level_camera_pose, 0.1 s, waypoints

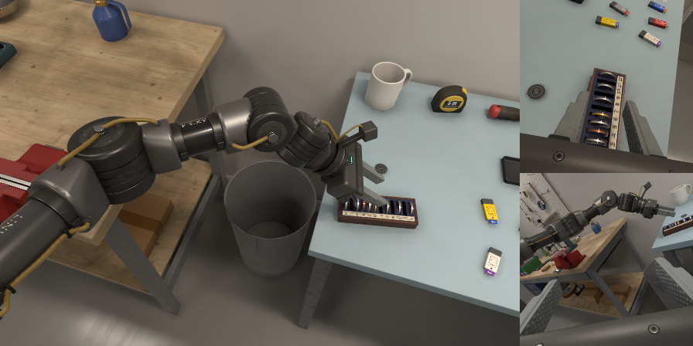R 116 476 -167, -33 7 94, 90 34 28, 110. L 216 623 382, 76 64 -8, -11 0 -99, 42. Camera 708, -2 83 56, 100 2 0
R529619208467507594590534528110 L554656346576564492489500401042

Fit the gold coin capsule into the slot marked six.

L551649346576564491489500401042
